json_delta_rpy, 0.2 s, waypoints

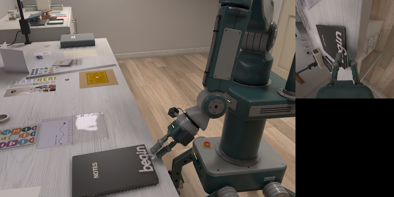R 448 333 28, 74 10 -67, -66 -10 -74, 14. Base. Camera 542 860 476, -11 -88 -46, -99 12 0

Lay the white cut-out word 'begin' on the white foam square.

{"arm": {"position": {"x": 11.2, "y": 1.4, "z": -7.6}, "rotation": {"roll": 0.0, "pitch": 0.0, "yaw": 0.1}}, "base": {"forward": -0.4, "left": 0.0, "turn_left": 0.0}}
